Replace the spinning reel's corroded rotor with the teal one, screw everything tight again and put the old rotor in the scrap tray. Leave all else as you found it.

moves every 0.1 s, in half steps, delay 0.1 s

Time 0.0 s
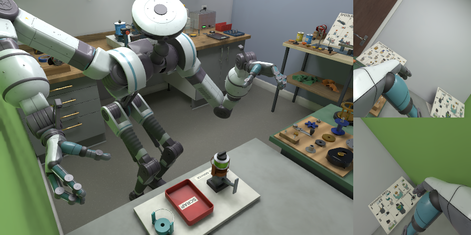C533 R443620371591536479477500403119t521486652i530630654m506630655e344538481 L589609489463527411414526543119t521513652i530370654m506370654e577705602

hold
R505494501
R516488504498496501500
R533476508497492499500
R549464512496490498500
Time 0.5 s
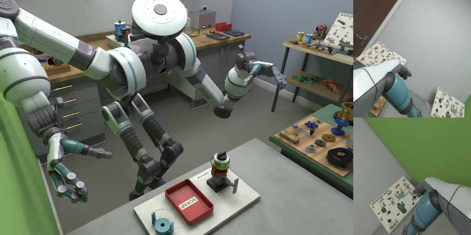C533 R447617372592535481480499402119t521486652i530630654m506630655e344537481 L589609489463527411414526543119t521513652i530370654m506370654e577705602

R565452519495486499500
R578444525494484501500
R583438532491482501500
R584438538491482501500
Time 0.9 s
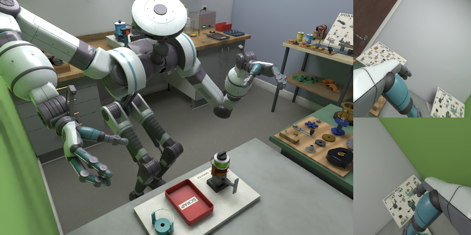C533 R463606378593535490491495401119t521486652i530630654m506630655e347534480 L589609489463527411414526543119t521513652i530370654m506370654e577705602

R583440541493480500500
R581440544493480500500
R579444548493480500500
R576446552493482500500
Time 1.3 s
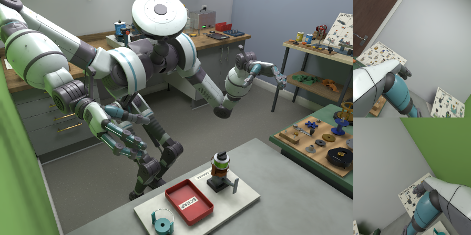C533 R480593388593536502506489401119t521486652i530630654m506630655e349532479 L589609489463527411414526543119t521513652i530370654m506370654e577705602

R575448557493482500500
R571448560491480501500
R563454558493482500500
R552462550496484500500
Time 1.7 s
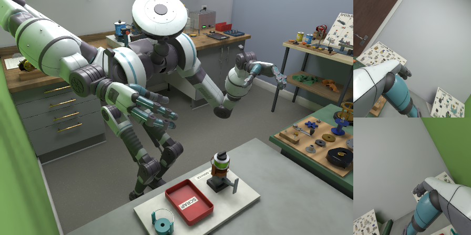C533 R496582401592537512519484403119t521486652i530630654m506630655e353529479 L589609489463527411414526543119t521513652i530370654m506370654e577705602

R540472539496488500500
R526482527496492500500
R514490515
hold
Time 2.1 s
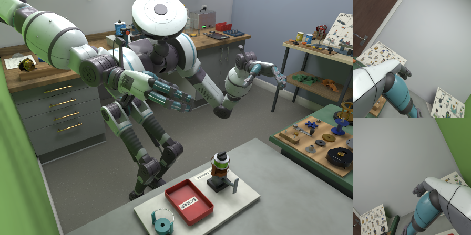C533 R502578407591538516525482405119t521486652i530630654m506630655e354528478 L589609489463527411414526543119t521513652i530370654m506370654e577705602

hold
hold
hold
L500498500
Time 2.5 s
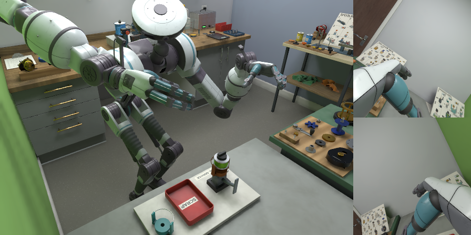C533 R502578407591538517525482405119t521486652i530630654m506630655e354528478 L589609489463527411414526543119t521513652i530370654m506370654e577705602

R500490500e492498495 L500488500e505484511
R498472501e495480499 L498474501e509464523
R497456502499500498500e498460504 L497458502e510448524
R498448504e500454504 L499448503e514440519
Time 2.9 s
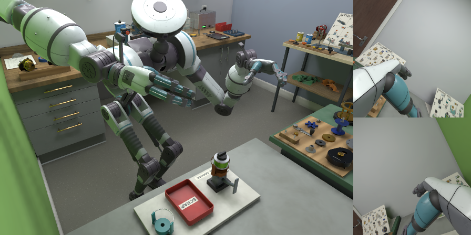C533 R502572407591537516525481405119t521486652i530630654m506630655e353524478 L588603489463527411414527543119t521513652i530370654m506370654e579698605

R500444500e498454504 L501444502499500498500e516438514
R502452499e501456502 L502452499e508446514
R502458499e503456501 L502458499e505452511
R500462500e503456501 L500462500e502456511
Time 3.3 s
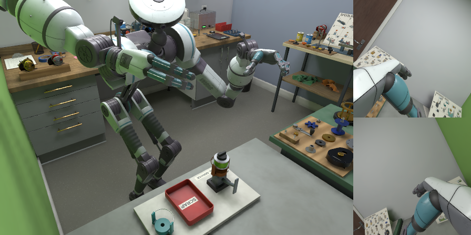C533 R502561408591537516525481405119t521486652i530630654m506630655e353514479 L589592489463527411414527543119t521513652i530370654m506370654e581685608

R500460500e501458502 L500460500e502454511
R500462500e503456501 L500460500e503454512
R501464497e506456499 L500464500e501454513
R502474499e510454497 L502476499501500502500e494462518
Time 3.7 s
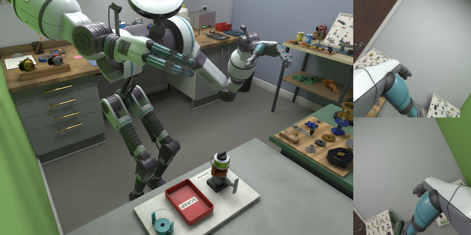C533 R502553407591537516525481405119t521486652i530630654m506630655e353505479 L588584489463527411414527543119t521513652i530370654m506370654e582675611

R502488499501500502500e510466497 L502490499e493476519
R502500499e505486497 Le496490512
Re502500499
Re501502502
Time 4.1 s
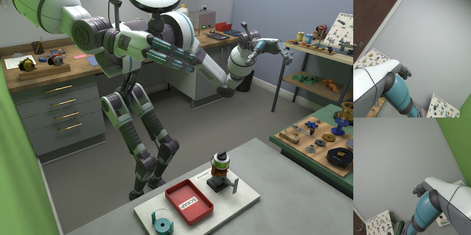C533 R502552407591538517525482405119t521486652i530630654m506630655e355501478 L589583489463527411414527544119t521513652i530370654m506370654e581672613

Re498500501 L500498500
Re500500500
hold
hold
B500501494
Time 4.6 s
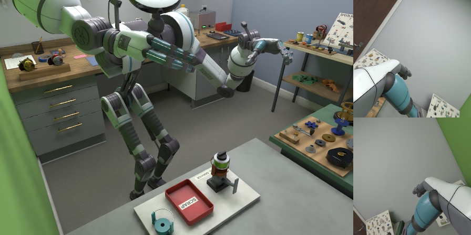C533 R502552407591538517525482405119t521486652i530630654m506630655e355501478 L589583489463527411414527544119t521513652i530370654m506370654e581672613

B501504481
B501507465
B502510451
B502512441
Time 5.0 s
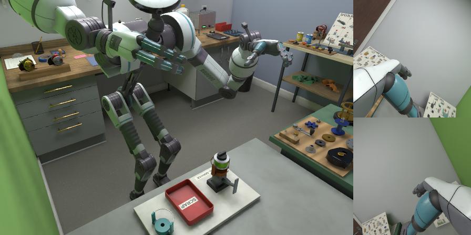C533 R492552405592538510518482403119t521486652i530630654m506630655e348501489 L584583480457527414417527550119t521513652i530370654m506370654e586672602

B503513433
B503514429
B503514428
B503514432
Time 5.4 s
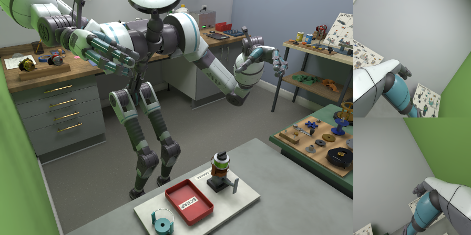C533 R462552403592538491498482402119t521486652i530630654m506630655e338501515 L567582458440527424429527565119t521513652i530370654m506370654e595672576

B502512440
B502510451
B501507464
B501504478
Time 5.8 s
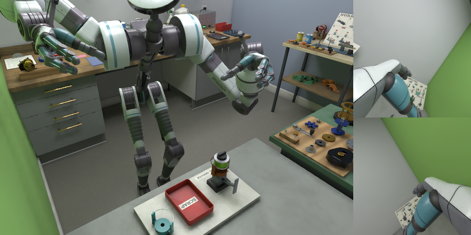C533 R438551406589538476482481403119t521486652i530630654m506630655e335501535 L551582442428527436441527576119t521513652i530370654m506370654e597672557

hold
hold
hold
hold
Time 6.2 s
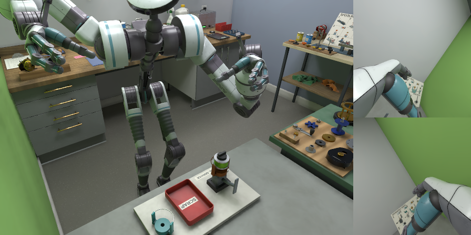C533 R434552407589538474479482404119t521486652i530630654m506630655e334501537 L548582440427527437443527578119t521513652i530370654m506370654e597672555

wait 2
Li501500500
Li502500500m501500500
Li503500500m502500500
Lm503500500
hold
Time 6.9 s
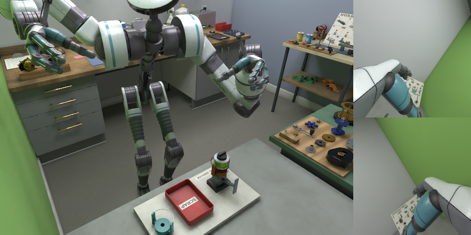C533 R434552407589538474479482404119t521486652i530630654m506630655e334501537 L548582440427527437443527578119t521514652i533371654m508370654e597672555

hold
Li501500500
hold
L500496496502500499500t500498501i500505501m500503500
L498488482507498496500t500494501i500509501m500506500
L497478464512494493500t500491501i500511500m500509500e514464431
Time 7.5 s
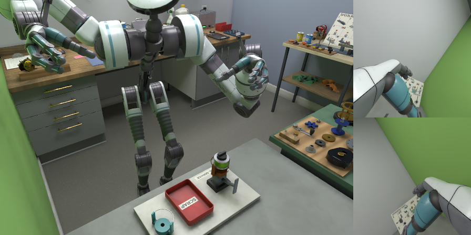C533 R434552407589538474479481404119t521486652i530630654m506630655e335501537 L548582439427528437443526578119t521513652i533374654m509371654e599670552

L496466444519490489500t500489501i500511500m500510500e491458377
L492458430523488484500t500489501i500510500m500511500e488436353
L487458426528488481500i500510500m500511500e509404365
L487464428531486479500i500511500m500511500
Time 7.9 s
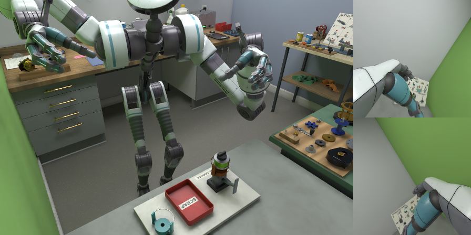C533 R434552407589538473479482404119t521486652i530630654m506630655e335500537 L547575427435543438440520577093t522499656i533388655m509384654e599656525

L484474435535482476500t500499498i500511500m500511500
L481490441540480473500t500495499i500511500m500511500
L477514451542480472500t500492499i500511500m500512500e508382425
L475540463543480471500t500490500i500505500m500512500e520384453
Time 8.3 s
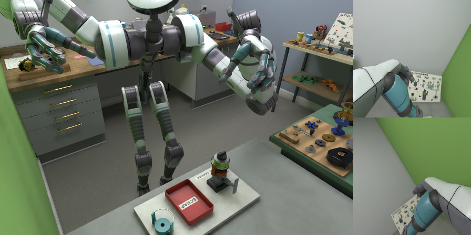C533 R434552407589538474479481404119t521486652i530630654m506630655e335500537 L544573413451569446433510574075t522495653i533402655m509398654e601631505

L480564475543480471500t500489500i500505500m500505500e529386475
L484584482543480471500t500489500i500503500m500504500e528390485
L487598489543480471500t500489500m500502500e519394486
L485608495543482471500t500497500i500503500m500504500e512396486
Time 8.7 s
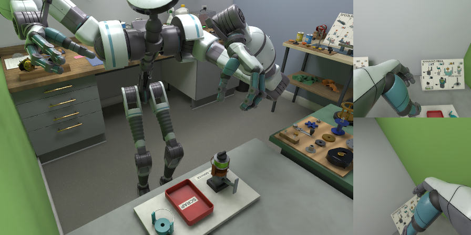C533 R434552407589538474479481404119t521486652i530630654m506630655e335501537 L540590409475591467424503565054t522482653i533408655m509406654e606608501

L488604500541482475500t501486498i499509499m500510498e500404481
L489594505536484478500t500499500i501500500m500501500e492406479
L491574508529488482500t500498500i500499500m500499500e488418480
L495550508520492488500t499503501i501495501m500495501e489440486
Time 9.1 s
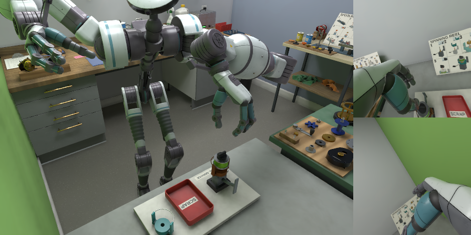C533 R434552407589538474479482404119t521486652i530630654m506630655e335501537 L539612410496600493416500555041t522473653i533412654m509412654e605588497

L499528505512496493500i500498500e492468491
L499510503e495484496
hold
hold
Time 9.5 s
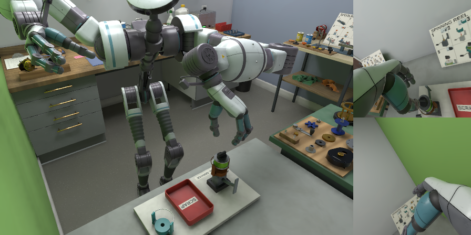C533 R434551407589538474479481404119t521486652i530630654m506630655e335500537 L539617411501600500415501552046t521476653i534409655m509409654e604584496

R500502500
L499500498
hold
L499500498
L497500499
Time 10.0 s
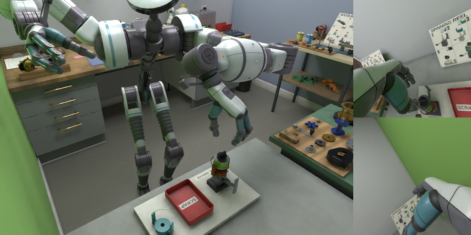C533 R434552407589538474479482404119t521486652i530630654m506630655e335500537 L539617411500600500415500552046t521476653i534409654m509409654e604584495

hold
hold
hold
L500502500500508500500e507484507
L500504500500520500500t500499500e522462524
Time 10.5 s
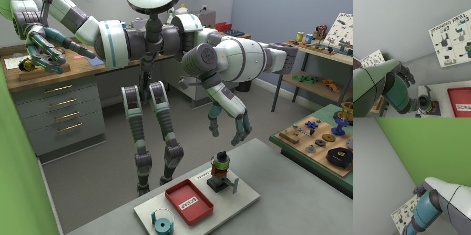C533 R434552407589538474479482404119t521486652i530630654m506630655e335501537 L538617411500600500415500553046t521476653i534409654m509409654e605583496

L501506502500536500500e530446538
L502510503499552503500e541466552
L501516506499568503500e550498563
L501518506499576503500t500499500e551532565
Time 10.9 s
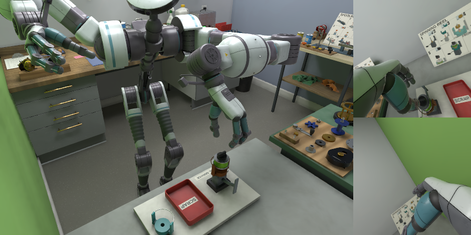C533 R434552407589538474479482404119t521486652i530630654m506630655e334501537 L538620411501600500435500576045t522475653i534409654m509409654e612576505

L501520506499580503500i500501500m500501500e551544568
L500520504499580503500
L502516503499572503500
L502514503499562503500
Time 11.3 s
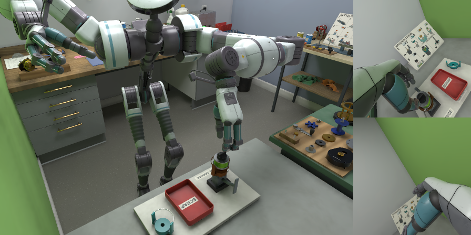C533 R434552407589538474479481404119t521486652i530630654m506630655e334501537 L538624413501600501488500599044t522474653i534410654m509410654e621584517

L501508502499544503500
L501506502499528503500
L500504500499514503500
hold
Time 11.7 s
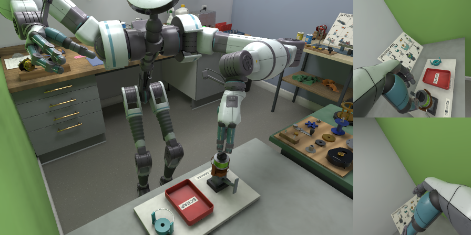C533 R434552407589538474479481404119t521486652i530630654m506630655e334501537 L538625413501600500518500598044t522474653i534410654m509410654e623587521

hold
hold
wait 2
L503500501
hold
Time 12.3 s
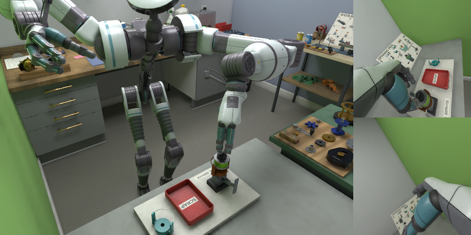C533 R434552407589538474479482404119t521486652i530630654m506630655e335501537 L538625413500600500518500598044t522474653i534410654m509410654e623587521

L501500502
hold
hold
L500500500500510500500e502496503
L500502500500524500500t500499500i500501500m500501500e505498509
